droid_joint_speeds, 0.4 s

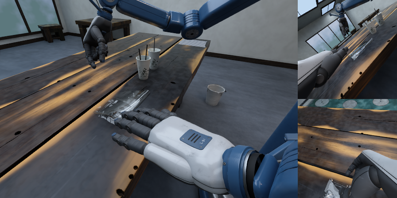R joints 31 44 -7 80 57 -87 63, 792 -506 975, 1 71 -71, 59 -58 -57, 26, tips 21 33 177, 21 100 178, 9 61 105, -14 57 94, -31 55 85. L joints 65 40 -95 103 61 -20 5, 674 -26 879, 13 -28 -95, -39 87 -31, 42, tips 79 -147 106, 38 -204 137, 6 -218 144, -25 -206 138, -56 -171 126. Torso joints 471. Camera 783 153 1210, -28 -77 -58, -94 33 2

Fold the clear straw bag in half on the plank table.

[0.00, 0.00, 0.00, 0.01, 0.00, 0.00, 0.00, 0.81, 0.000, 0.000, 0.000, 0.000, 0.000, 0.000, 0.000, 0.000, 0.000, 0.000, 0.000, 0.000, 0.000, 0.000, 0.000, 0.00, 0.00, 0.00, 0.00, 0.00, 0.00, 0.00, 0.69, 0.000, 0.000, 0.000, 0.000, 0.000, 0.000, 0.000, 0.000, 0.000, 0.000, 0.000, 0.000, 0.000, 0.000, 0.000, 0.000]
